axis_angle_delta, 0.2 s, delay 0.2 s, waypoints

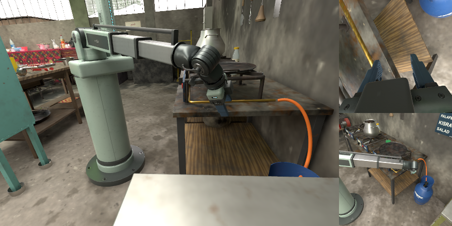R 889 186 714, -1 57 -82, 37 -76 -53, 60. Camera 1225 -344 954, -73 56 -39, 63 77 -6

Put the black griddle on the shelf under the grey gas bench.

position: -8.4 -0.8 6.0; rotation: 0.84 0.28 -0.46 13.7; gripper: 5.4
